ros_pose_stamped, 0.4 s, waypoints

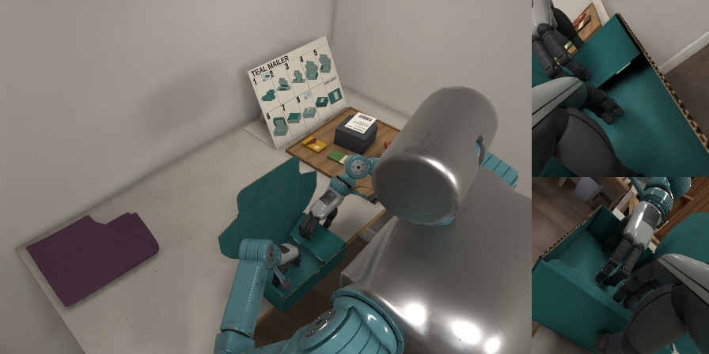R 383 -173 872, 4 19 -98, 19 96 19, 45, tips 15 20 125, 21 78 125, 5 82 125. L 370 -25 836, 1 -1 -100, -12 99 -2, 85, tips 16 5 124, 21 -96 126, 4 -95 125. Base. Camera -54 513 1818, 50 -54 -67, -73 -68 0
right_pose: {position: {x: 0.3829, y: -0.1729, z: 0.8722}, orientation: {x: 0.098, y: 0.991, z: 0.095, w: 0.012}}
right_gripper: {position: 0.0450}
right_thumb: {thumb_x: 0.0155, thumb_y: 0.0202, thumb_z: 0.1247}
right_index: {index_x: 0.0213, index_y: 0.0785, index_z: 0.1250}
right_middle: {middle_x: 0.0046, middle_y: 0.0820, middle_z: 0.1251}
left_pose: {position: {x: 0.3699, y: -0.0249, z: 0.8360}, orientation: {x: -0.061, y: 0.998, z: -0.008, w: 0.003}}
left_gripper: {position: 0.0854}
left_thumb: {thumb_x: 0.0155, thumb_y: 0.0050, thumb_z: 0.1241}
left_index: {index_x: 0.0211, index_y: -0.0956, index_z: 0.1256}
left_middle: {middle_x: 0.0041, middle_y: -0.0952, middle_z: 0.1246}
base: {forward: 0.0000, left: 0.0000, turn_left: 0.000}

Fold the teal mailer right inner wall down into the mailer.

right_pose: {position: {x: 0.3808, y: -0.1760, z: 0.8550}, orientation: {x: 0.070, y: 0.995, z: 0.069, w: 0.005}}
right_gripper: {position: 0.0331}
right_thumb: {thumb_x: 0.0155, thumb_y: 0.0259, thumb_z: 0.1235}
right_index: {index_x: 0.0212, index_y: 0.0716, index_z: 0.1251}
right_middle: {middle_x: 0.0045, middle_y: 0.0777, middle_z: 0.1251}
left_pose: {position: {x: 0.3678, y: -0.0214, z: 0.8220}, orientation: {x: -0.059, y: 0.998, z: -0.007, w: -0.002}}
left_gripper: {position: 0.0821}
left_thumb: {thumb_x: 0.0154, thumb_y: 0.0018, thumb_z: 0.1243}
left_index: {index_x: 0.0210, index_y: -0.0948, index_z: 0.1256}
left_middle: {middle_x: 0.0045, middle_y: -0.0956, middle_z: 0.1256}
base: {forward: 0.0000, left: -0.0001, turn_left: 0.000}
